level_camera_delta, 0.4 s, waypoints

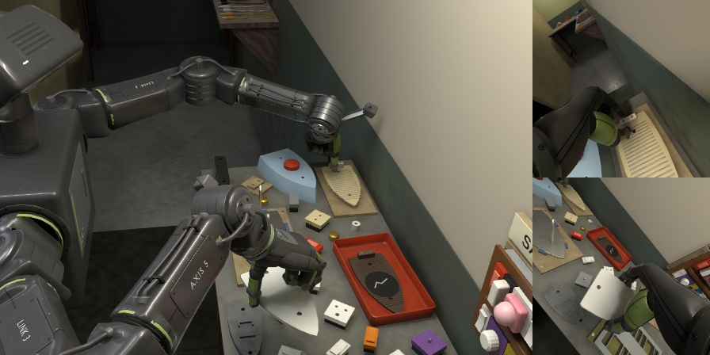R 41 629 646, 0 100 0, 87 0 49, 77, tips 16 -1 124, 24 92 126, 6 91 125, -10 43 56, -22 42 51. L 183 746 1209, 21 98 3, 15 0 -99, 11, tips 15 -28 124, 15 -65 125, 6 -43 74, -10 -41 66, -22 -39 60. Base. Camera 782, 1 55 84, 100 -3 0

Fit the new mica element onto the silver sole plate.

R500500500500500500485t500522500i499489501m500490500r500499500l501499501 L499501500500500500495t500495500i501505500m500500500r500500499l500500500 B500500500
